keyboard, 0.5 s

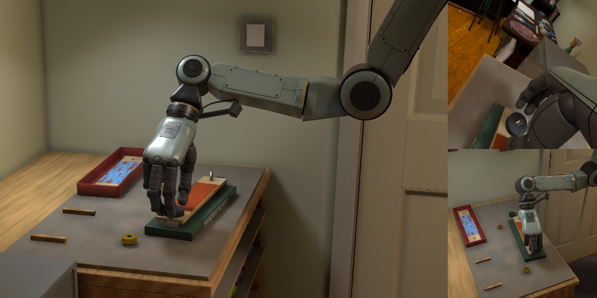R -88 486 1353, 0 100 0, -41 0 -91, 50, tips 19 21 149, 31 90 150, 8 89 150, -13 48 77. Camera 1407, 0 27 96, 100 -2 0

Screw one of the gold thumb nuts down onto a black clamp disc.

> a20 r36 s15 x6 thumb 0 2 0 index 0 -3 0 middle 0 -2 0 ring 0 0 1
